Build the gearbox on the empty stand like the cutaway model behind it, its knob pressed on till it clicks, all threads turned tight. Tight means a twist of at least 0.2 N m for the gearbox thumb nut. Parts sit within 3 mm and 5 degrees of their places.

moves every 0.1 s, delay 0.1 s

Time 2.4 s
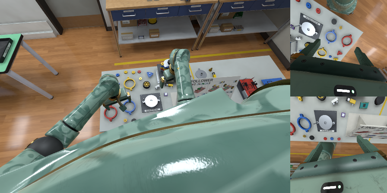C565 R540664349500600500593500538110e546614277 L466666314500600499407500462110e428605254 E478565

hold
E510493
E535476
E564456
E581444
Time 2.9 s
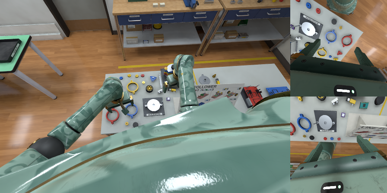C562 R548665346500600500595500531110e549614273 L472666316500600499405500469110e429605259 E482562

E576448
E551465
hold
hold
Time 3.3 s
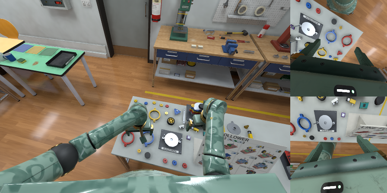C551 R577667325500600500600500502110e557617256 L495669319500600499400500498110e438608277 E499551

hold
hold
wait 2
Re504501499
Re520502495
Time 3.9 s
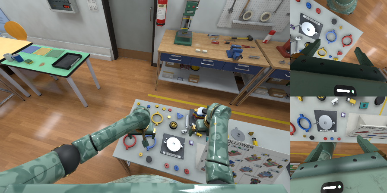C550 R578667324500600500600500500110e557617255 L497669319500600499400500500110e439608278 E500550

Re535502491
R500499499e542500492
Re542497494
R499500499e541494496
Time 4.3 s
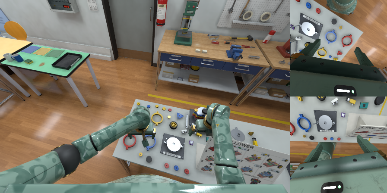C550 R579667324500600500600500500110e569617252 L497669319500600499400500500110e439608278 E500550

Re540492499
Re536490501
hold
hold
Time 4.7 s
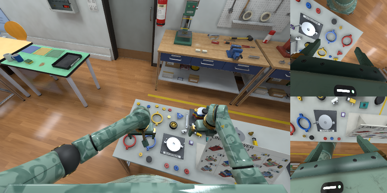C550 R578667324500600500600500500110e585614251 L497669319500600499400500500110e439608278 E500550

R499500499500499501500
Re504499500
hold
L500499500
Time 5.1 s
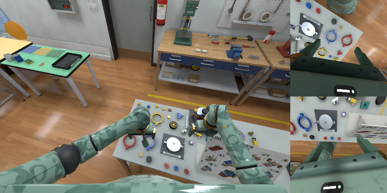C550 R578668324499600500600501501110e587614252 L497669319500600499400500500110e439608278 E500550

L496498503501501500500
L488497509502503501500e489495508
L478494516503505503500e481489515
L467491522504507504500e472483520
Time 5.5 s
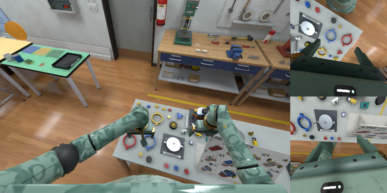C550 R578668324499600500600501501110e587614252 L495668321499600501400499502110e437607279 E500550

L457487527504509505500e464477522
L445484530504510506500e457469523
L435479530504509507500e451461522
L425475527502508508500e447453519
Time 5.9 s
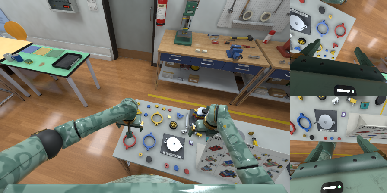C550 R578667324499600500600501501110e588614252 L477663332492599508401491514110e422597288 E500550

L416470522500506508500e445447512
L410465516499503508500e444443503
L410463506498500506500e446441493
L413462495496497504500e449442483
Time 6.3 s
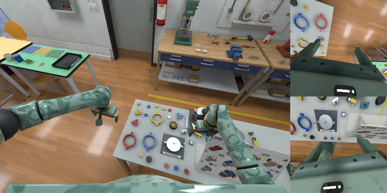C550 R579668324499600500600501501110e588614251 L443651341482598511405480522110e398576293 E500550

L419463486495495501500e454448473
L428465477496493498500e458453464
L440470471496491495500e465461460
L455476469497491492500e472469459
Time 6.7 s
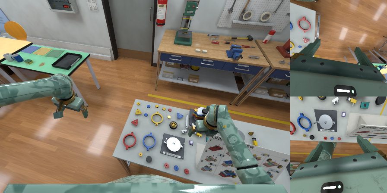C550 R578668324499600500600501501110e588614251 L412637338479598505404479519110e378553281 E500550

L467481469498491491500e478478460
L478486472499492491500e483487462
L487490478499493492500e489493471
L492494483499495493500e492496477
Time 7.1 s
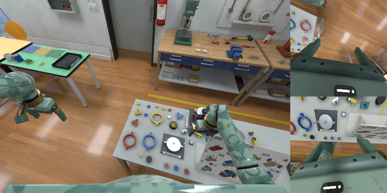C550 R579667324499600500600501501110e588614252 L393627324493600501400493505110e368543264 E500550

L496497489500497495500e496499486
L499499496500498498500
L500500499
hold
